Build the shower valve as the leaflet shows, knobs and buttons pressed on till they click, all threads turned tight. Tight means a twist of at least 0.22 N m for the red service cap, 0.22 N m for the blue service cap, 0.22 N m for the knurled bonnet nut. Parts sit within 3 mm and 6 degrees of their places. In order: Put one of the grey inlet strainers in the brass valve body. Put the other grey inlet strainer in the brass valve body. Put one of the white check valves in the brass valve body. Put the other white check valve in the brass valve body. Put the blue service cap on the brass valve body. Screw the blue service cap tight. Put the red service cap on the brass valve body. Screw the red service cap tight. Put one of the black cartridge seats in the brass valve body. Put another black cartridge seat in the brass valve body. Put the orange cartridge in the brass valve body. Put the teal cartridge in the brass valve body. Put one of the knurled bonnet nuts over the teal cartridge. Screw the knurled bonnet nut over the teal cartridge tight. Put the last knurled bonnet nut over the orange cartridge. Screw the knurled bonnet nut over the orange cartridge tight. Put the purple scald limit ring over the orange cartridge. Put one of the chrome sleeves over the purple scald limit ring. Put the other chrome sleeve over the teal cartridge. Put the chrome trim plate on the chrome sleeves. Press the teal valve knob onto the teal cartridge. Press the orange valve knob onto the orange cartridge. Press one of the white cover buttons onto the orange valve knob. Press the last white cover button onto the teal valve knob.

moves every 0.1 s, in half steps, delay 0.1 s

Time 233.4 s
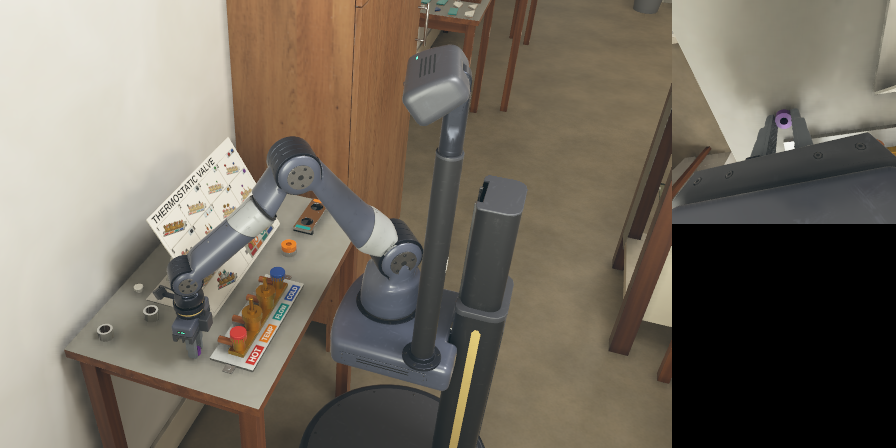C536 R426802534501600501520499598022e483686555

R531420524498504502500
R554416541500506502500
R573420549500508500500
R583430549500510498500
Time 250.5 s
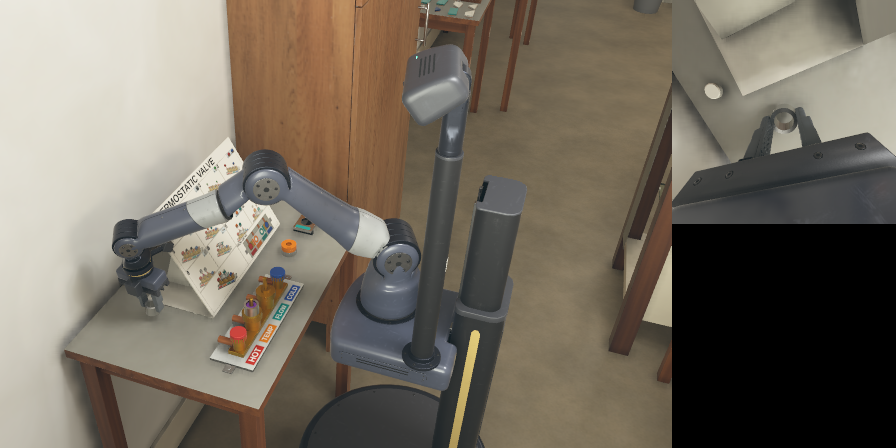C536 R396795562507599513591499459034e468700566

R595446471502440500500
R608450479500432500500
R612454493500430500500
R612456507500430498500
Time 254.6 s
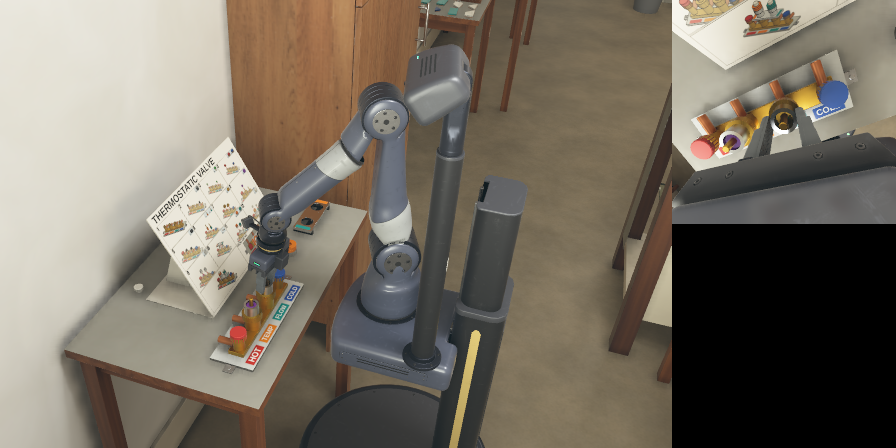C536 R464784572488599507545500589034e528663574

hold
R500498502
hold
hold
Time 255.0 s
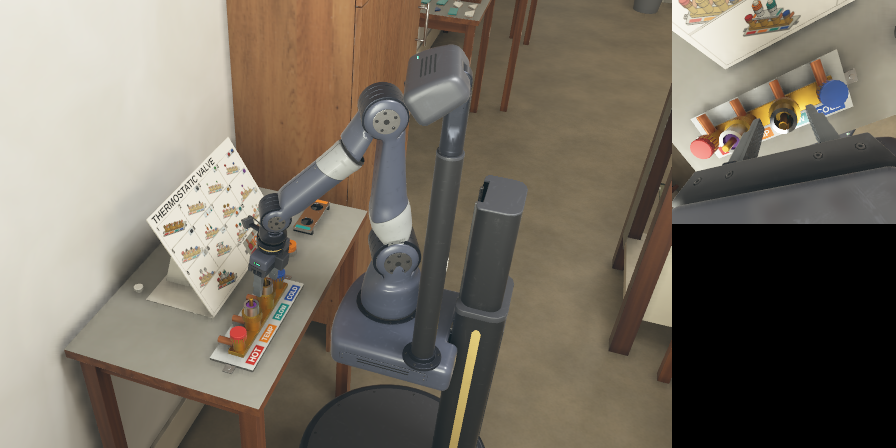C536 R464784572488599507545500589062e528663574

hold
hold
R500484500
R500456500
R504444512500504500500
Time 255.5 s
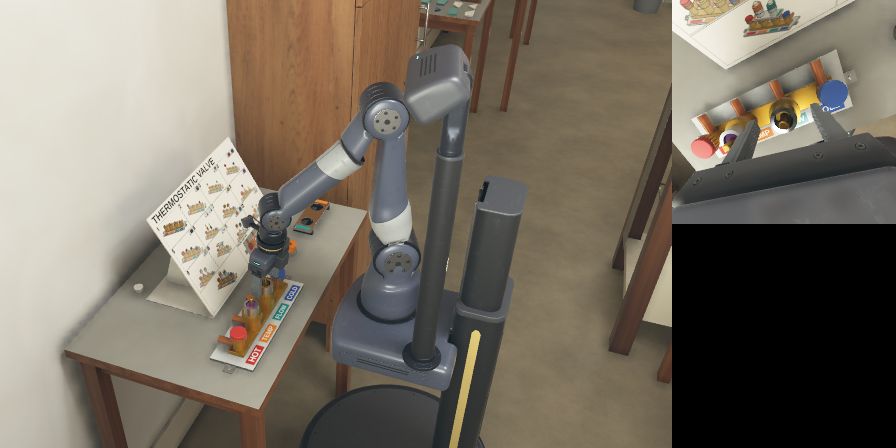C536 R464783572488599507545500589074e529663574

R510454531500510500500
R516478556498522498500
R522498586497536496500
R528514607497546496500
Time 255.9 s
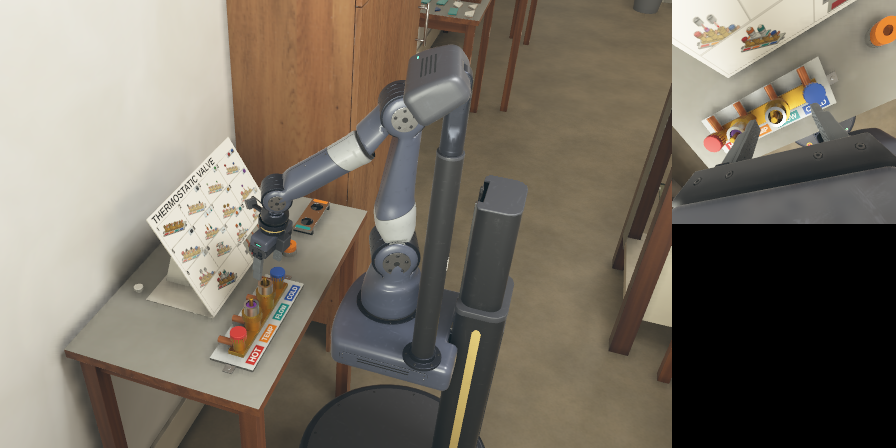C536 R465773578488599507553500585074e539663575

R534522617497550496500
R534526621497550496500
R532526619497550496500
R532528617497550496500
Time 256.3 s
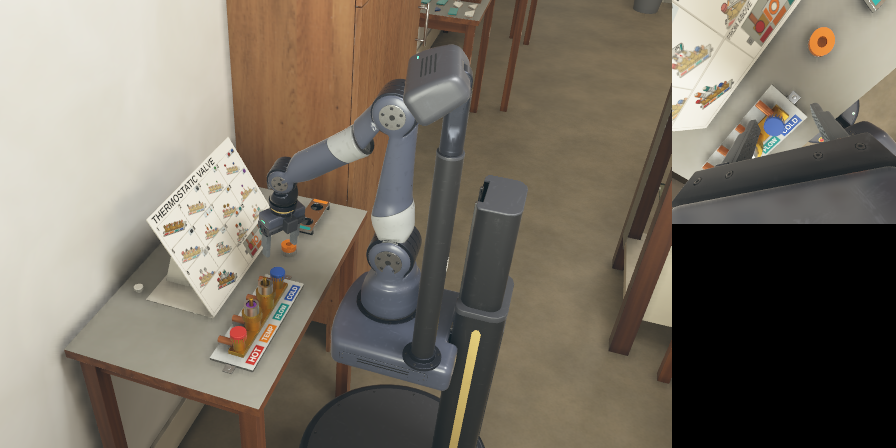C536 R472777603494600507579501561074e535663577

R534528619497550496500
R534530621496550499500
R532530619496550499500
R532530619498550498500
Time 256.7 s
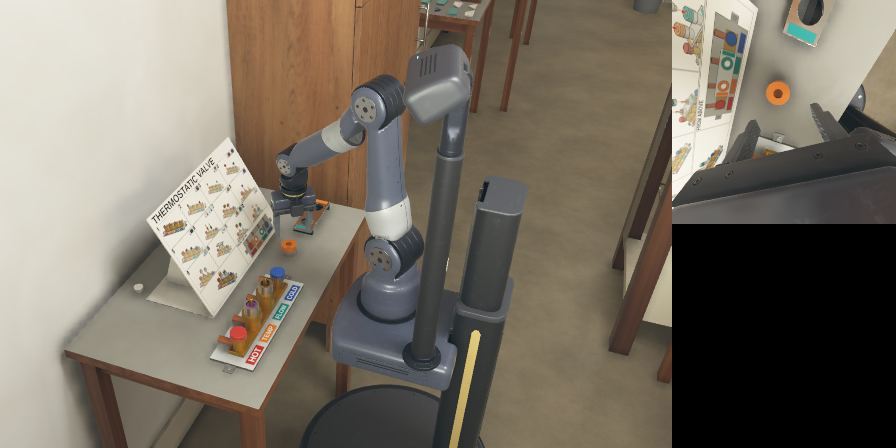C536 R478783628498600504596501527074e526665588

R532530619498550498500
R532530617496550499500
R531532613496548501500
R527530593498540500500
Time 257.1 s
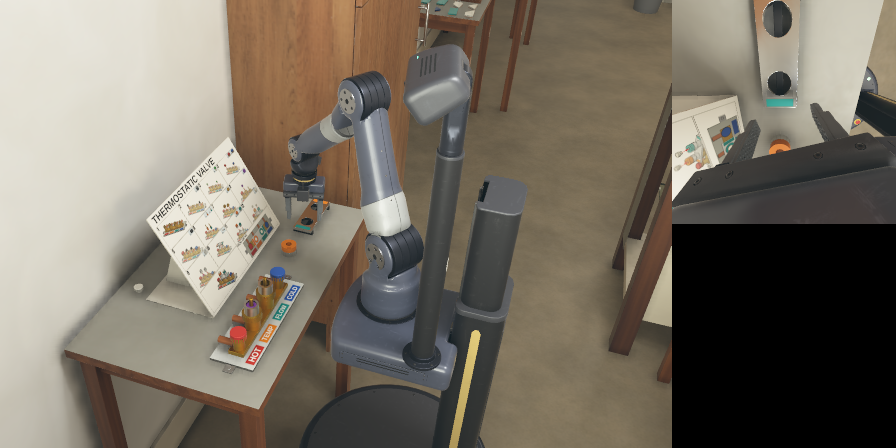C536 R485790654500600501599500489074e519671605

R519528568500530500500
R509522539500518500500
R504512518
R501502504
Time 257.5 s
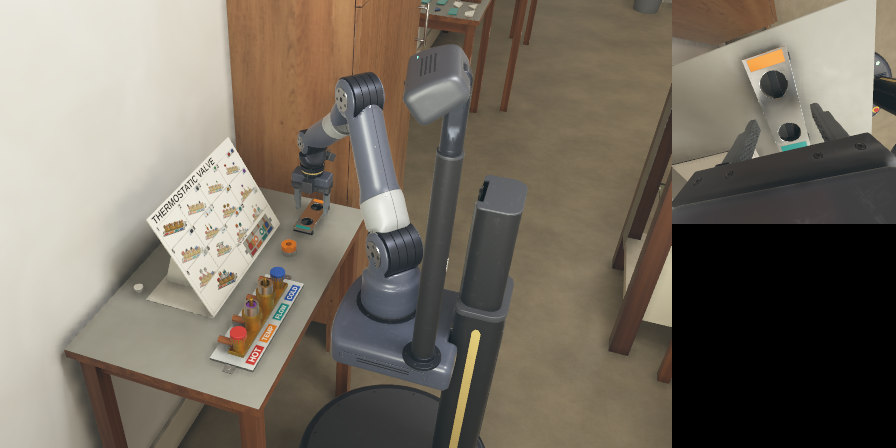C536 R489796670500600499594499466074e518677618

hold
hold
hold
hold
R499498496
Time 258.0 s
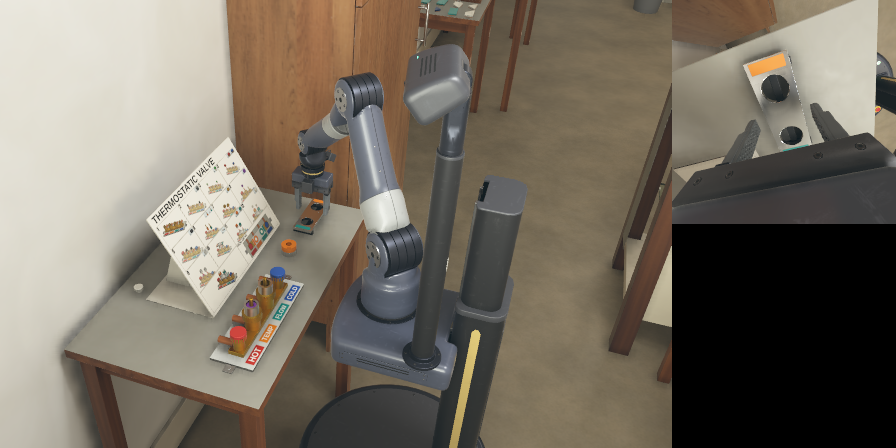C536 R489796670500600499594500466074e518677619

hold
hold
hold
R502514500
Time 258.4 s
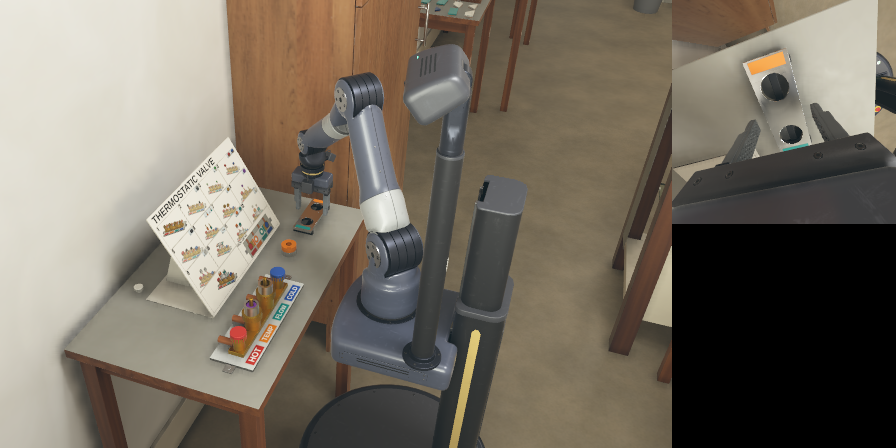C536 R489796670500600499594500466074e518677618

R502528500
R500528500
R500520498
R500510500
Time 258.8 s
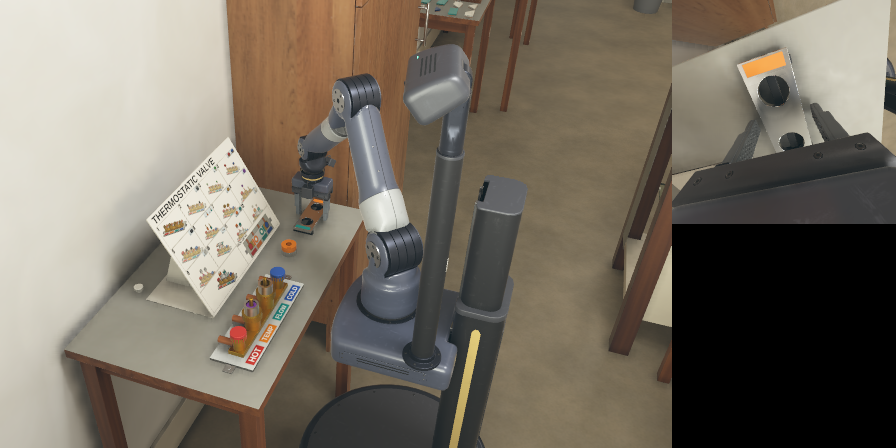C536 R489801670500600499594499466074e516679621

hold
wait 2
R502500498500500500471
hold
hold
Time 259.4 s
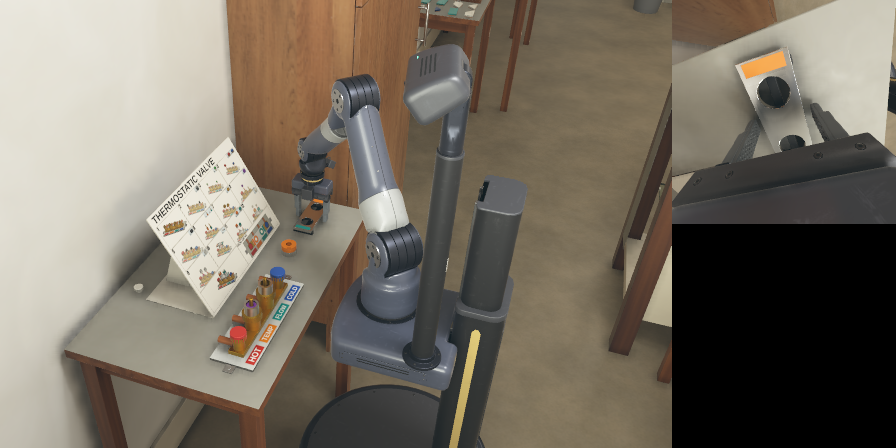C536 R489802670500600499594500466074e516679622

R500498500
hold
hold
R499486494500496500500
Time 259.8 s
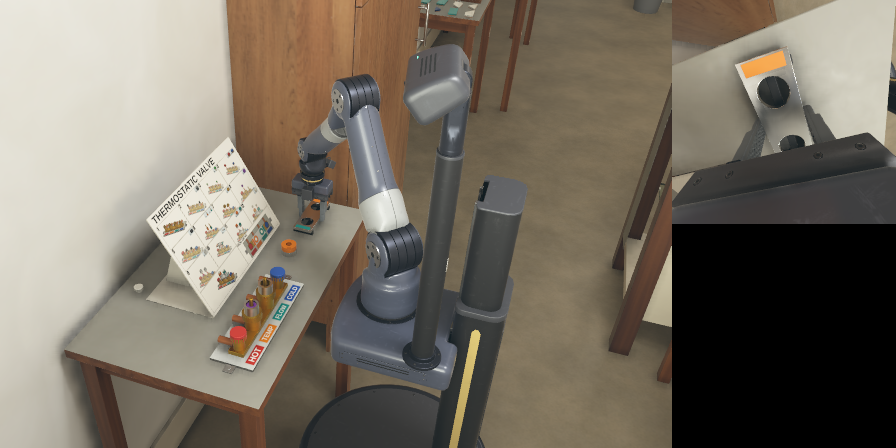C536 R489802670500600499594499466055e516679622

R498460486500490500500
R491448465500472500500
R484452438500448500500
R477462416500430500500
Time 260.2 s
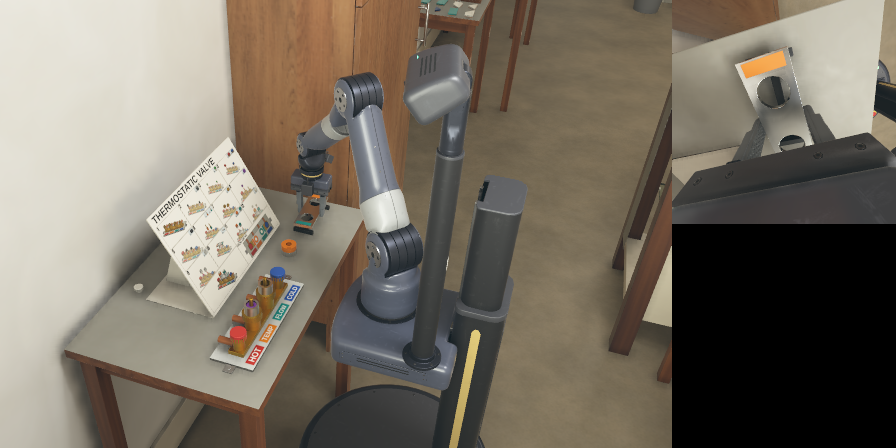C536 R488795666500600499597500476055e518676616

R473468403500418500500
R472472397500414500500
R472474399500414500500
R472476399498414500500
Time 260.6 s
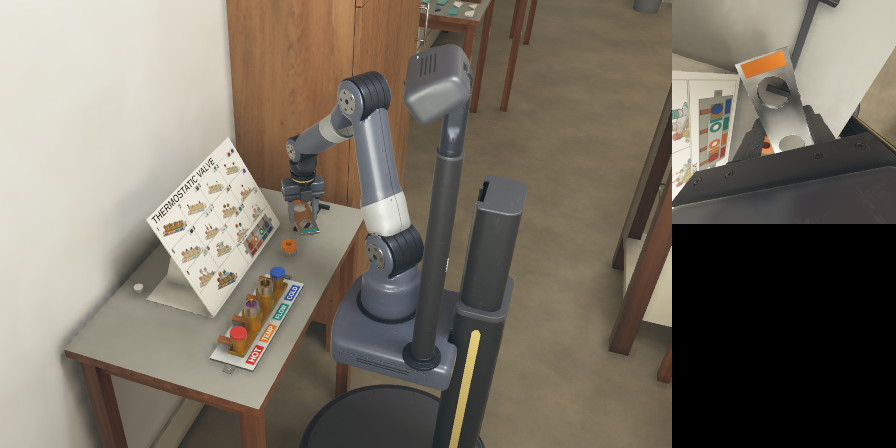C536 R483788646501600500594499534055e520669600

R472476399498416500500
R470474397498414500500
R472476399498416500500
R472476397498414500500
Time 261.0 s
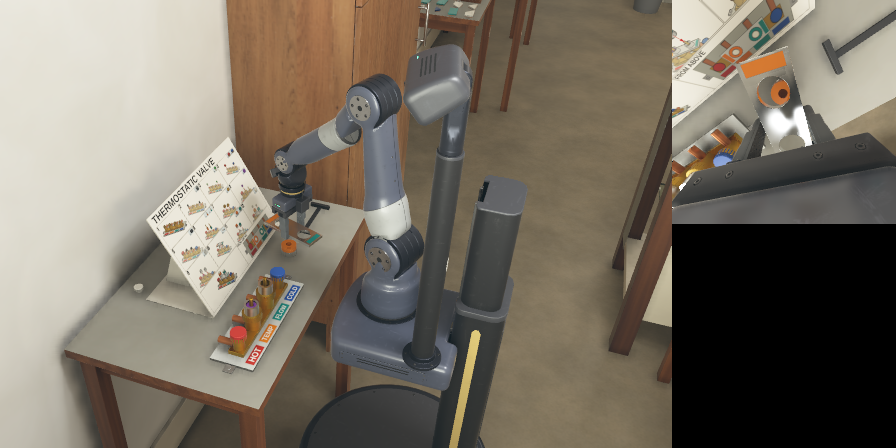C536 R477783624501600500554500584055e525665587

R470476399498414502500
R470478399498414500500
R473480401498416500500
R472480399498414500500
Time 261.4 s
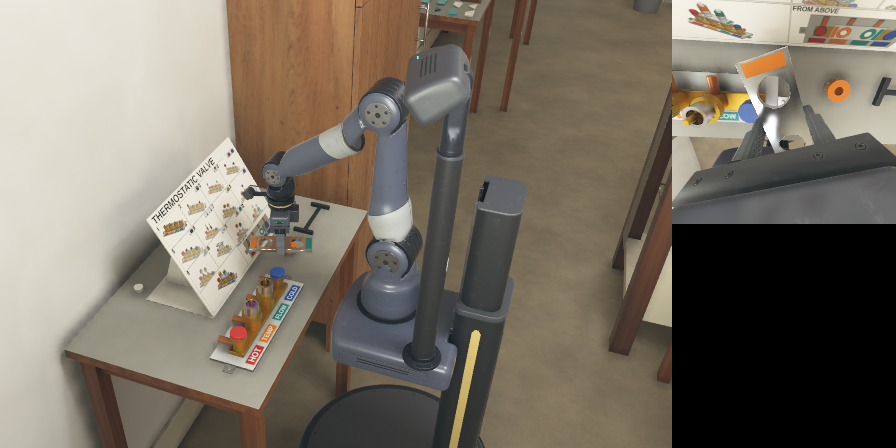C536 R471778601501600500491500600055e530663579

R470480397498414500500
R470484399498416500500
R473488401498418500500
R476494412500428500500
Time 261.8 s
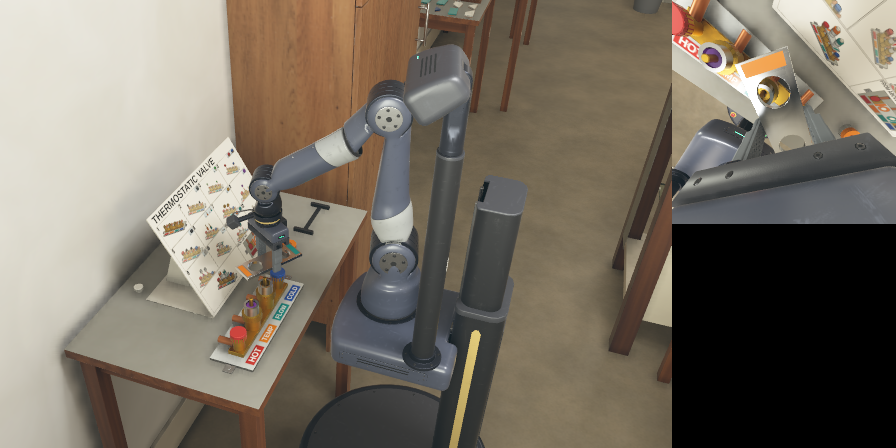C536 R465774579501600500432500573055e531663575

R478504428500440500500
R486520453498460500500
R493538477498480500500
R497536492498494500500
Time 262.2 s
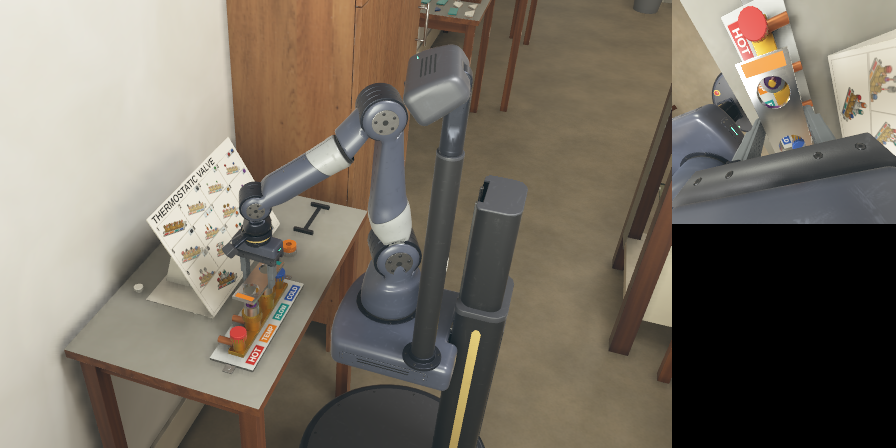C536 R461775563501600501407501536055e526664573

R500518498
R500504502500500500500
hold
R500498502
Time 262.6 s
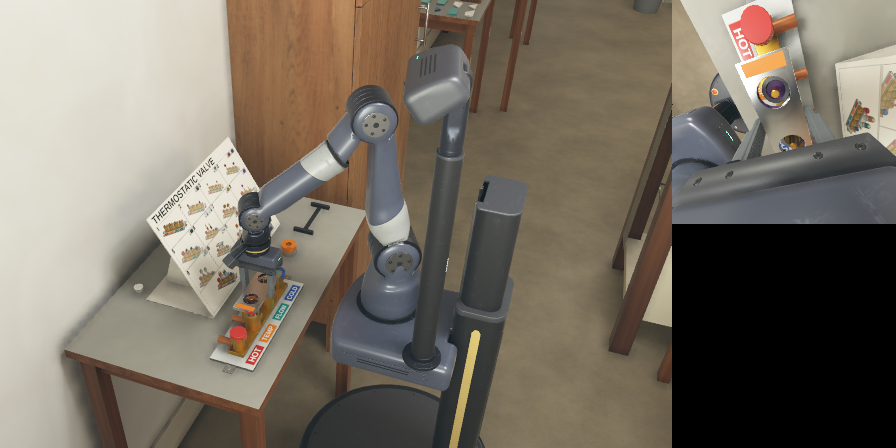C536 R461780562501600500406501533055e522664572

hold
hold
R502498502
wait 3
R501504504
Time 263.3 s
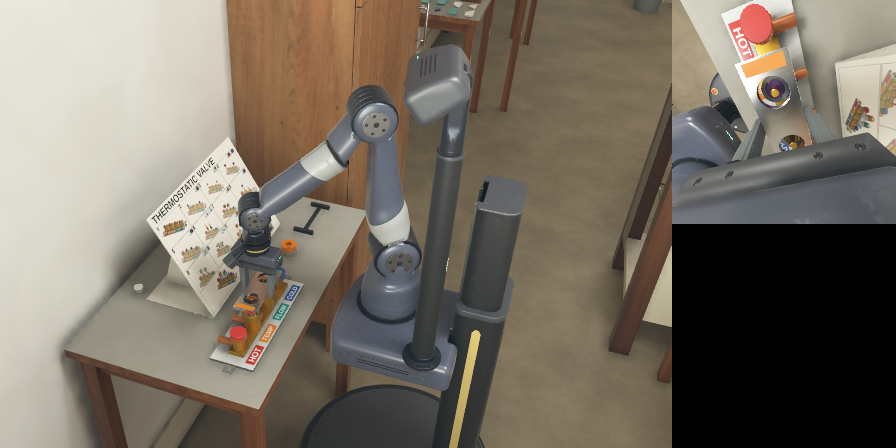C536 R461780562501600500406501533055e522664572

R501510504
R500512502
R502510500
R502506500
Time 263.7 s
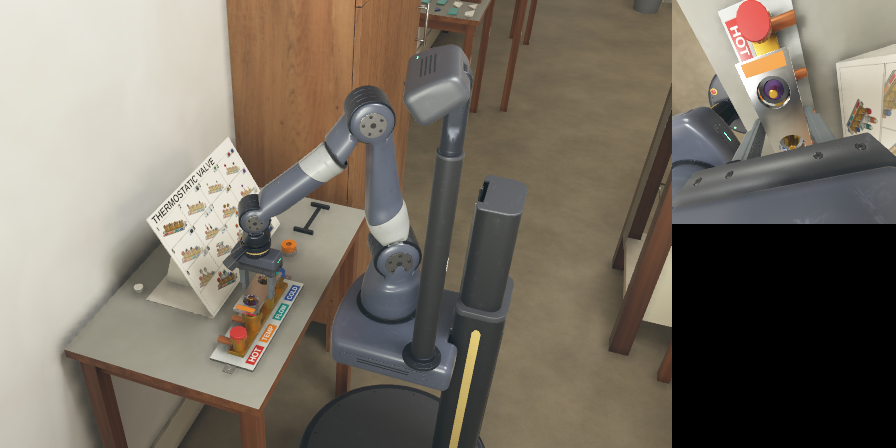C536 R461782562501600500406501533055e521665572

hold
hold
hold
R500518502
R500534502
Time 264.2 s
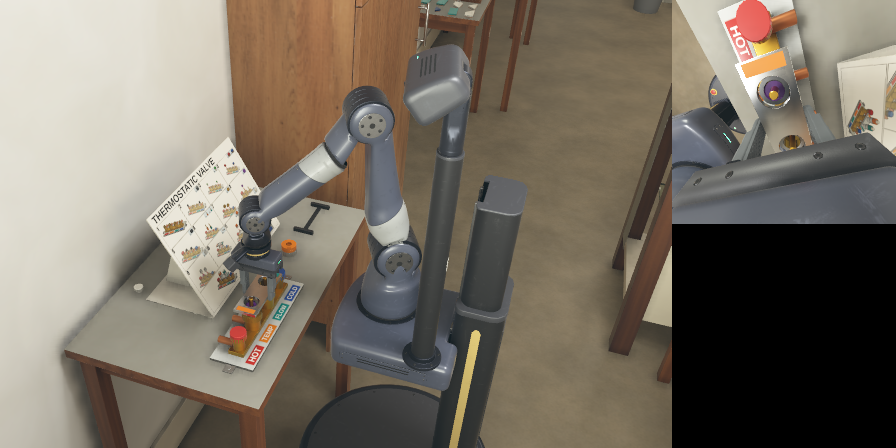C536 R461783562500600500406501533055e521665572

R504534503
R502520502
hold
hold
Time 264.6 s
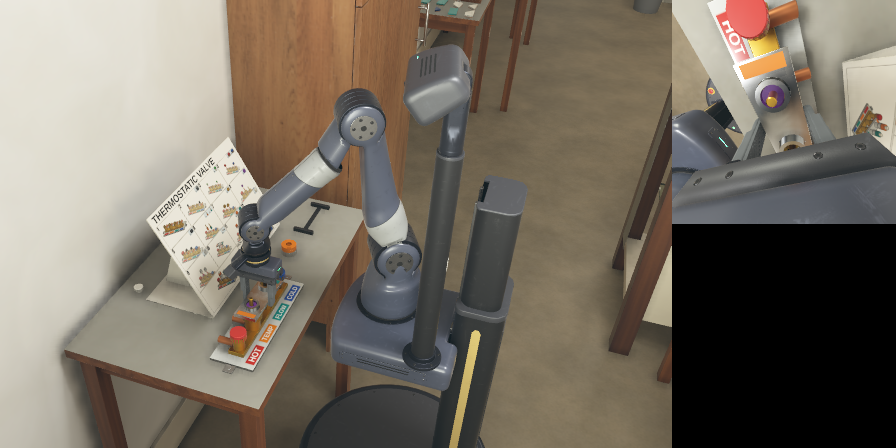C536 R461788562502600502406501533055e516666571

hold
R500504500496500503512
hold
hold
R502500502498500500500
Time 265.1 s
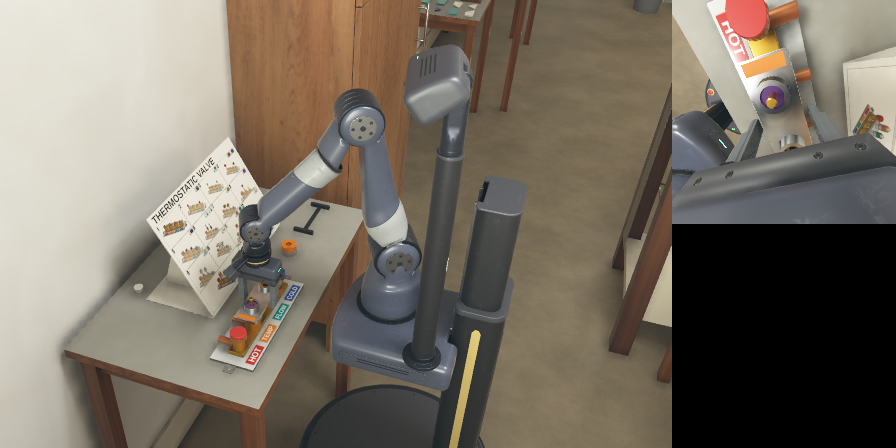C536 R461788562501600501406501533067e516666571

R502480502
R500448500
R501430504
R504434512500504500500
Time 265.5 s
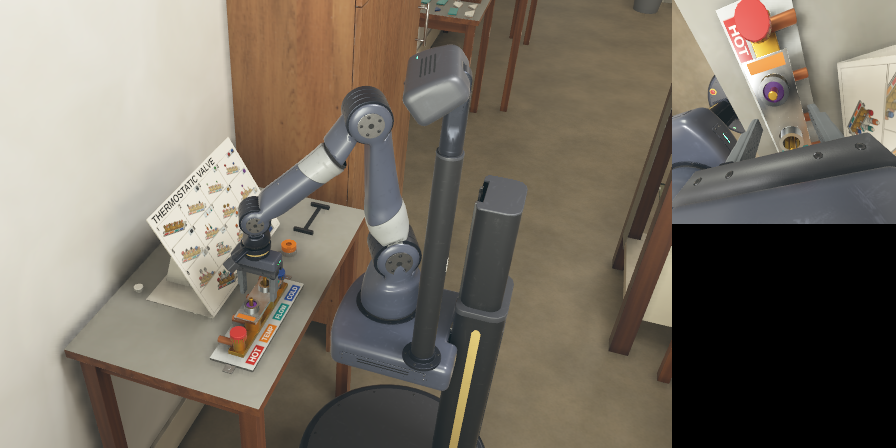C536 R461781562501600500406501533067e520665572

R503450534500510500500
R505472566500516500500
R507488594500524500500
R509500612500530498500
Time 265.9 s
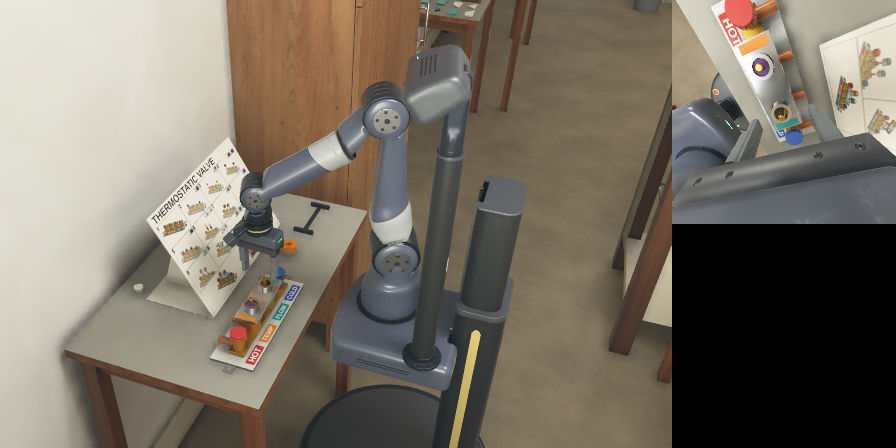C536 R461772570501600500408501539067e529663574

R509506624500532498500
R509506624500532500500
R509506624500532500500
R509508626500532500500
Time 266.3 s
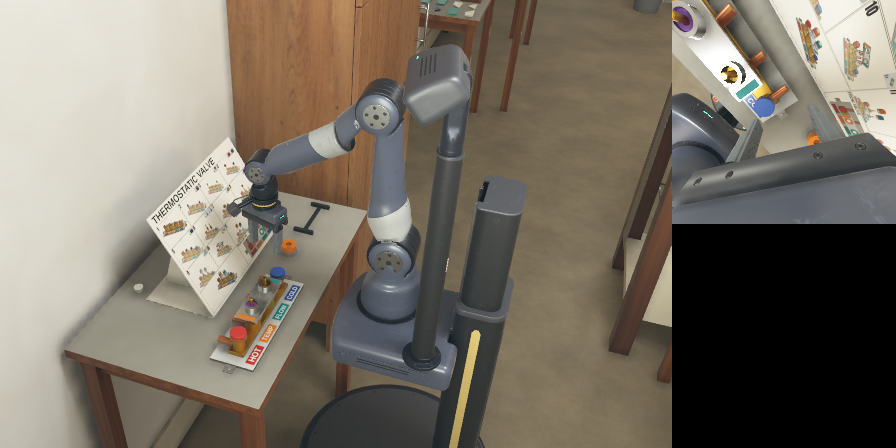C536 R463773599501600498422502562067e528664579

R507508626500532500500
R507508626502532500500
R507508626502532500500
R507508626500532500500
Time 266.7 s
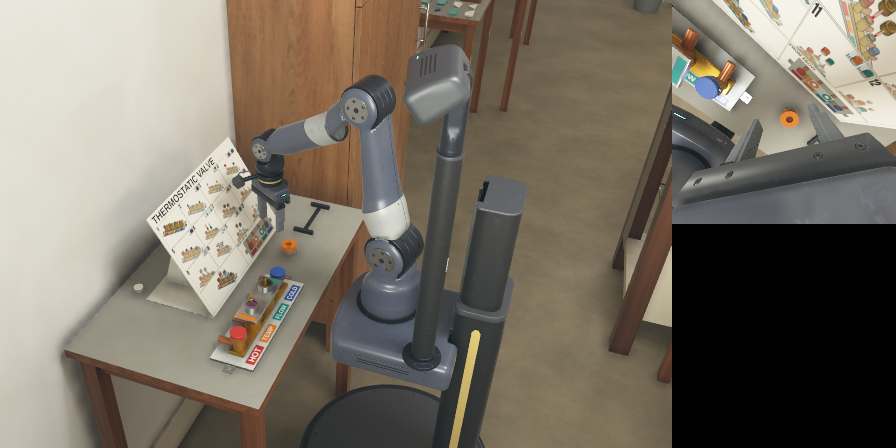C536 R464774626500600497439503579067e521666588

R504510623500532500500
R500512623500532500500
R495514628500534500500
R490514622502534500500
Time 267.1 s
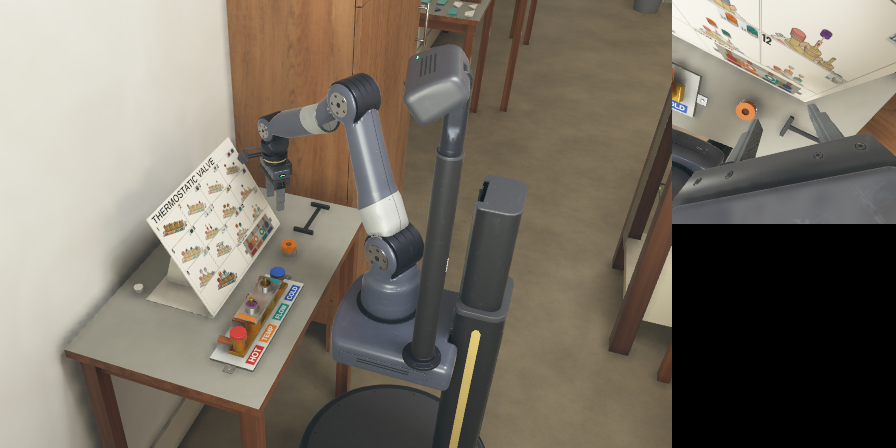C536 R464777654499600496460504592067e514671602

R482518619502534500500
R473522617502536500500
R461528612502540500500
R447534604502544500500
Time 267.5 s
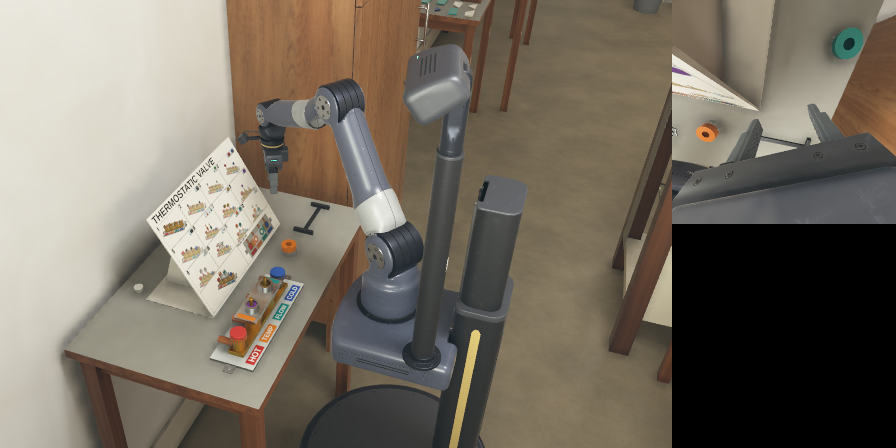C536 R459781680499600496487503599067e507682620

R436538593502548500500
R429540584504548497500
R434540565504542497500
R451536543504530497500
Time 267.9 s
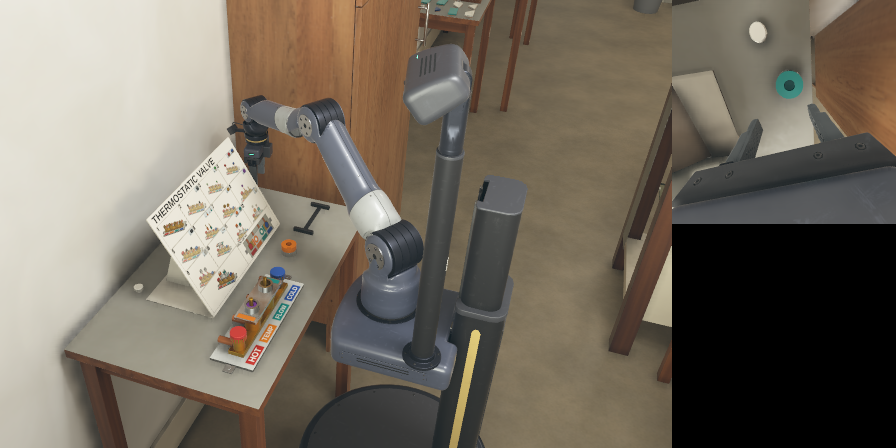C536 R445789700500600498521502598067e496702635

R471526524502518500500
hold
R498500500
hold
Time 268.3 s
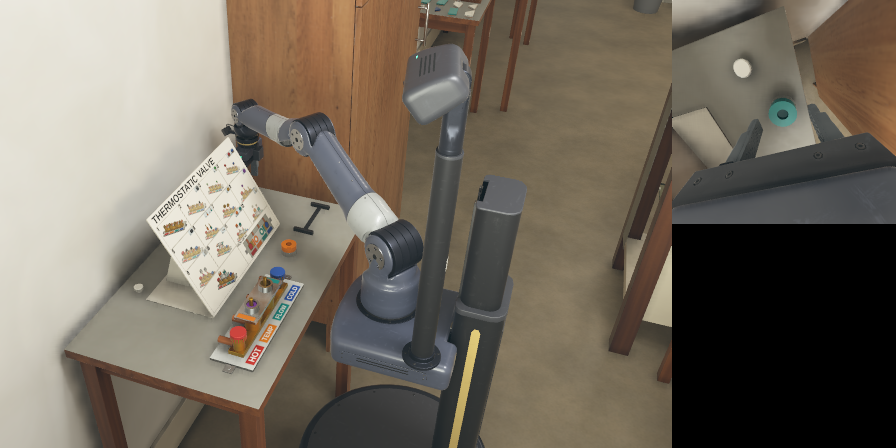C536 R439794704500600499532501595067e491715640

hold
R501518496502500500493
R501538496
R501538496
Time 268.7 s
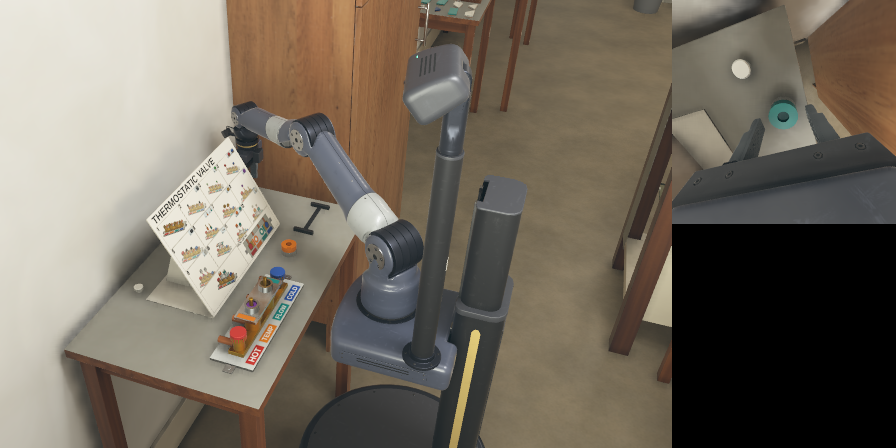C536 R439796704500600499532500595061e490715640

R500526498
R502512498
hold
R502498500
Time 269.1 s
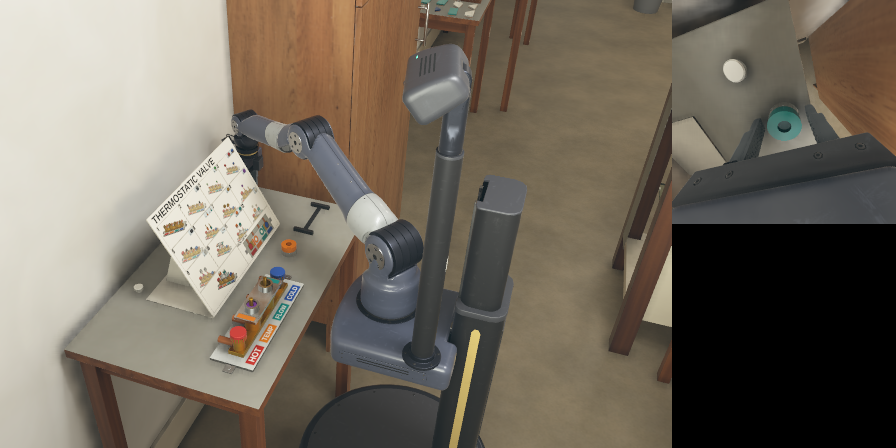C536 R439802704501600500532500595060e489718641

hold
R502498498500500500472
hold
hold
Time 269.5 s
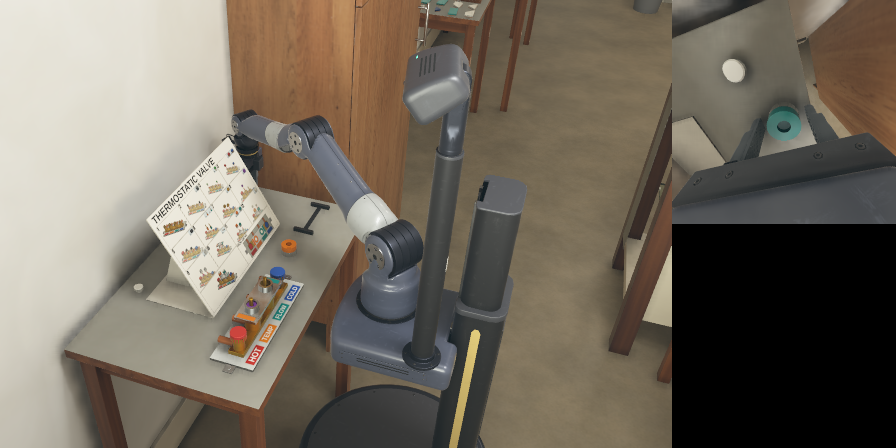C536 R439802704501600499532500595055e489718641

hold
hold
hold
R502494500
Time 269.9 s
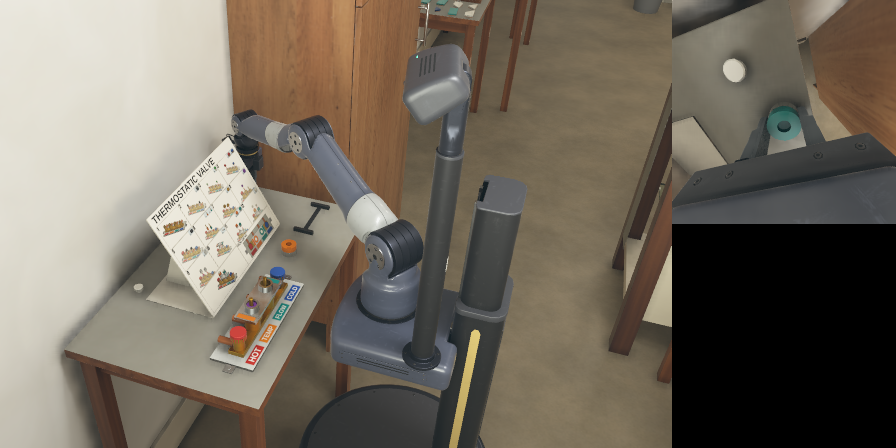C536 R439802704501600500532500595041e489717641

R507470495500498500500
R516444486498494502500
R542436464498486502500
R565440441498478502500
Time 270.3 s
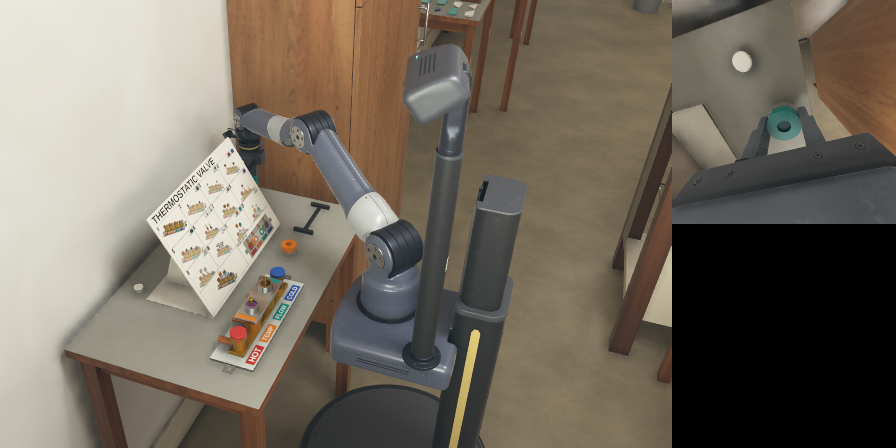C536 R440796703500600499530501595041e491713639

R574446421498474502500
R575452409496472503500
R565458396498472500500
R554462388498472500500
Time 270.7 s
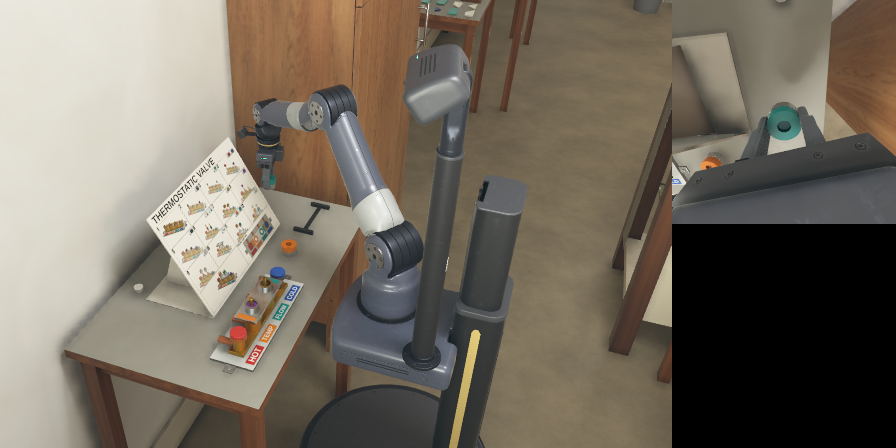C536 R457784684498600497510503600041e503689627

R539470382498474498500
R526476377500476498500
R514480375500478498500
R505482374500480498500
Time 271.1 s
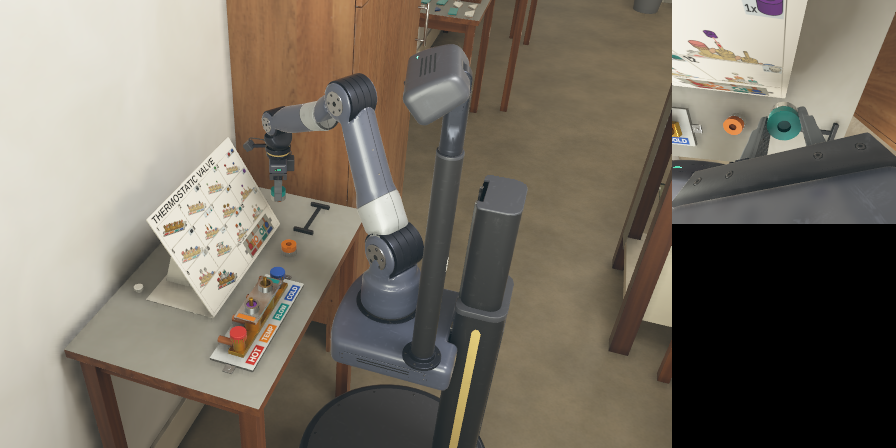C536 R465777658499600498490502599041e513674609

R501486375500480498500
R499488371500478498500
R497488373500480500500
R495488372498480500500
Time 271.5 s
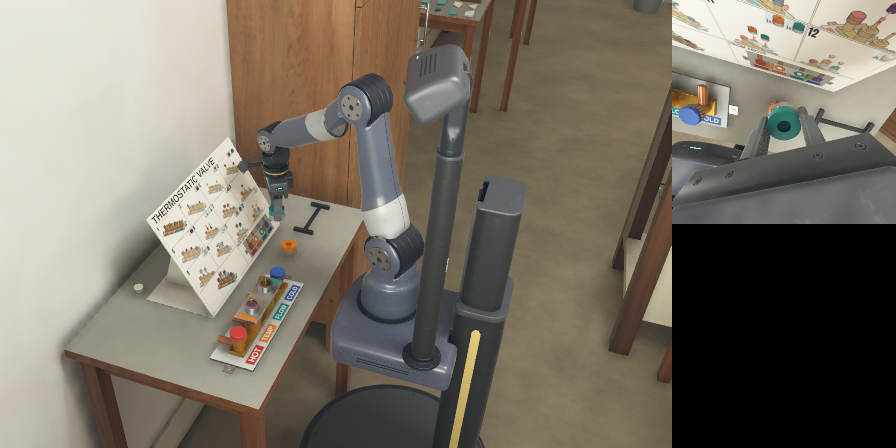C536 R466775634500600498477502597041e520667592

R493490374498480500500
R493490374500480500500
R493490372500478500500
R491492374498480498500
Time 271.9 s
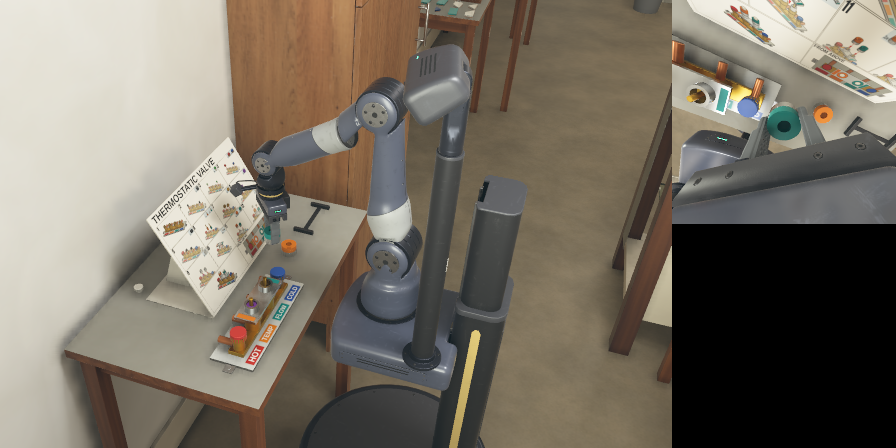C536 R465772603500600500460500592041e529664580

R492494380498482498500
R493496386500482500500
R494502412500486500500
R496508438498490500500
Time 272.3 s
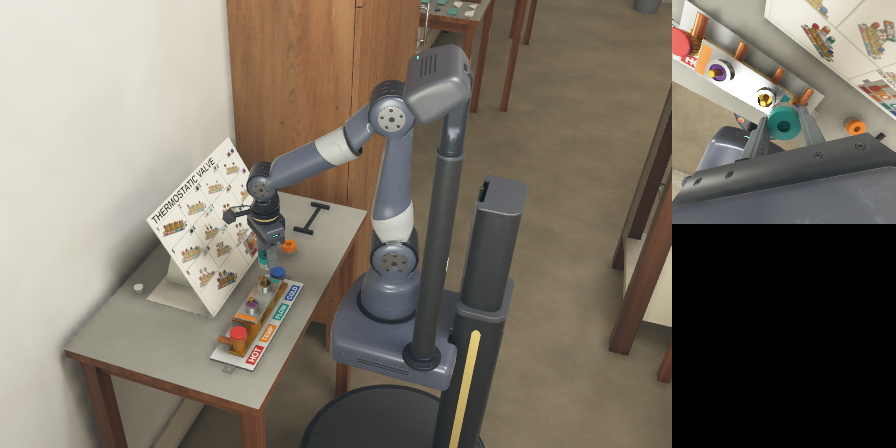C536 R465771580501600501449500586041e533663575

R496508468
hold
hold
hold
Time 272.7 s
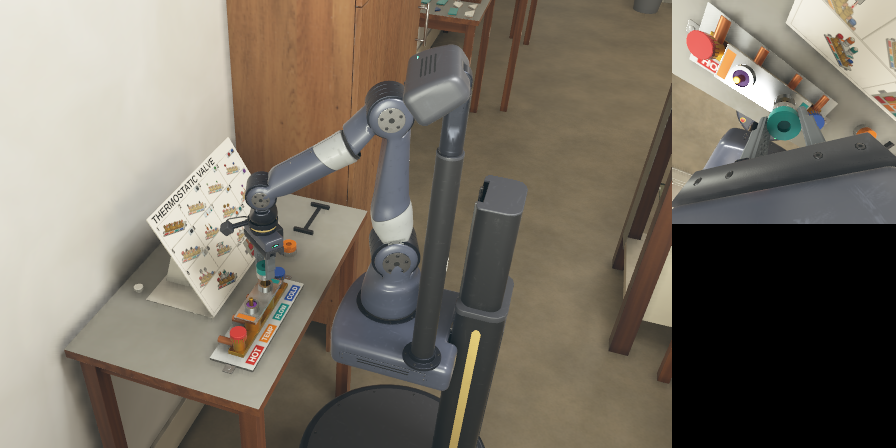C536 R464773571501600500445501583041e532663574

hold
hold
hold
R498500500
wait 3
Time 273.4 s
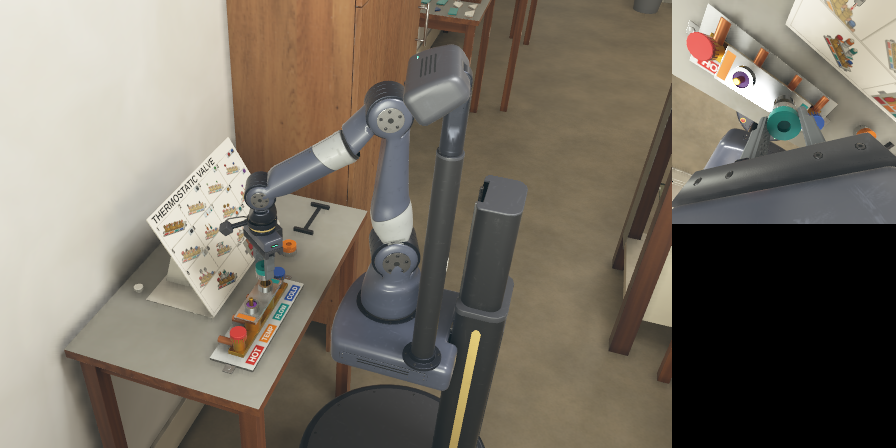C536 R464773571501600500445501583041e531663574

R502502502
R502508502
R502512502
R502512502
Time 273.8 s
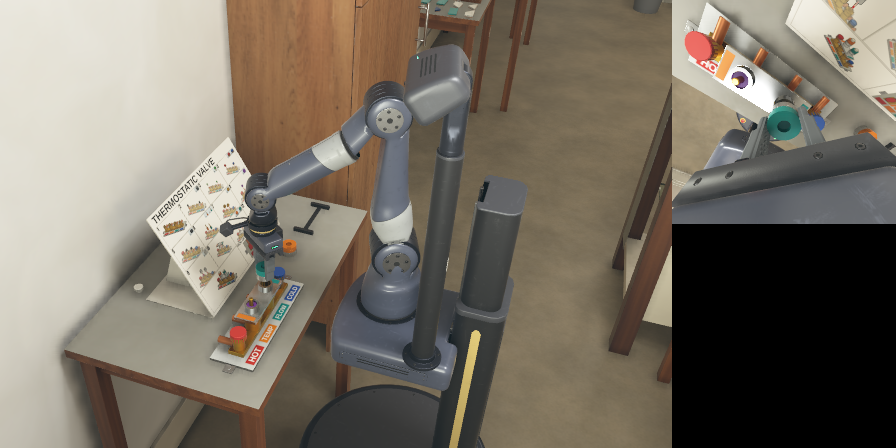C536 R464774571501600500445500583041e531663574

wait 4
R502500500
hold
hold
R502512500
R504522499
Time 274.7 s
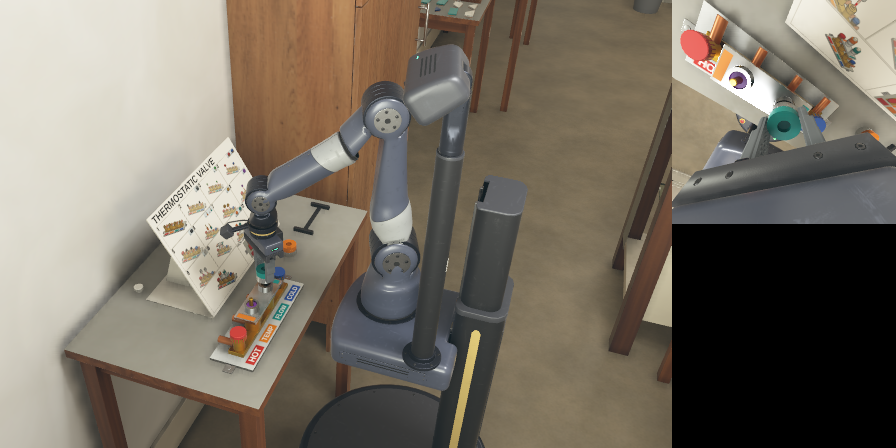C536 R464775572500600500445500583041e530663574

R504522499
R504518499
R504520499
R504526499
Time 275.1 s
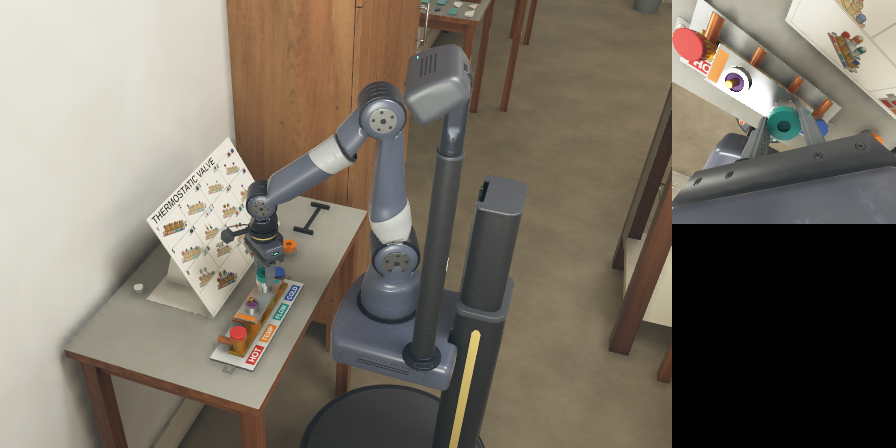C536 R464778572500600500445500583041e527663574

R504526499
hold
R504526499500500498500
hold
R504524499
R504510499
